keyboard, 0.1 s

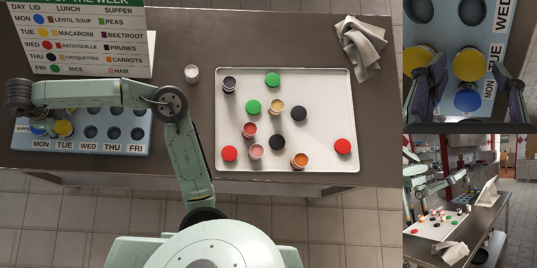R -447 1035 318, 0 100 0, 0 0 -100, 66. Base. Camera 1129, -1 96 27, 100 1 0

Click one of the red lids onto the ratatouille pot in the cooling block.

> d22 r2 s3
